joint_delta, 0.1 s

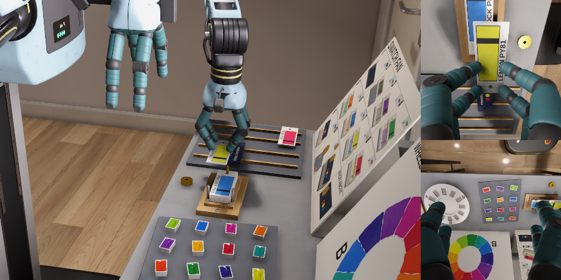R joints 137 79 -107 115 -69 112 129, 365 -348 320, 0 0 -100, 0 100 0, 112, tips 19 -66 131, 19 66 131, -19 66 131, -19 -66 131. L joints 98 4 -108 81 -79 75 -107, 451 -45 91, -1 1 -100, -100 2 1, 21, tips 19 19 130, 19 -19 130, -19 -19 131, -19 18 131. Torso joints 637. Base. Camera 579 -1092 611, -13 89 -44, 99 16 3

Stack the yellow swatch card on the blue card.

R500500500500501500501500i500500500 L470408507371501505466485t500481492i500530485m500530485r500470485 B500500500
